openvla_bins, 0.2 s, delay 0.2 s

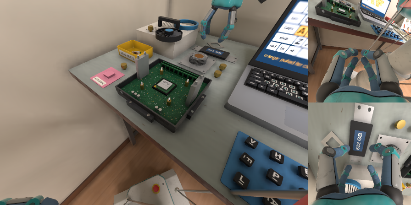R 213 -242 398, 0 64 77, -97 19 -16, 62, tips 0 -38 123, 38 0 123, 0 38 123, -38 0 123. L -127 144 131, 81 -23 54, 41 -42 -81, 13, tips 0 14 123, 13 0 124, 0 -13 124, -13 0 123. Base. Head -21 50. Camera 1065, 0 -64 -77

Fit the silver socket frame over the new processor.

142 119 143 128 134 135 126 128 128 128 128 128 128 128 128 128 128 128 128 128 128 128 128 128 128 27 128 128 128 128 128 128 128 128 128 128 128 128 128 128 128 128 128
